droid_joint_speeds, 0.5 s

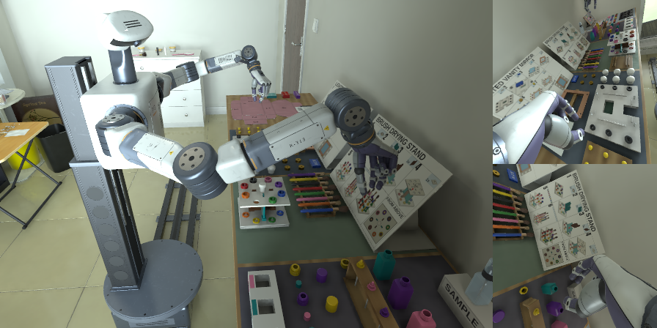R joints 92 47 -62 55 77 -79 -34, 703 -443 266, 8 -28 -96, 83 55 -9, 33, tips 15 22 125, 23 70 125, 6 71 125, -9 40 66, -21 39 59. L joints 77 73 -62 82 115 -82 -34, 526 407 201, -15 -14 -98, -67 74 0, 8, tips 15 -30 125, 16 -63 125, 6 -44 75, -10 -40 66, -22 -39 59. Torso joints 580. Base. Camera 370 -1020 680, 6 86 -51, 100 -7 -1

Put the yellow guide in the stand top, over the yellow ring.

[-0.10, -0.15, 0.38, -0.54, 0.18, -0.28, -0.59, 0.65, 0.000, 0.000, 0.000, 0.000, 0.000, 0.000, 0.000, 0.000, 0.000, 0.000, 0.000, 0.000, 0.000, 0.000, 0.000, 0.00, 0.00, 0.00, 0.00, 0.00, 0.00, 0.00, 0.91, 0.000, 0.000, 0.000, 0.000, 0.000, 0.000, 0.000, 0.000, 0.000, 0.000, 0.000, 0.000, 0.000, 0.000, 0.000, -0.001, 0.000, 0.000, 0.000]
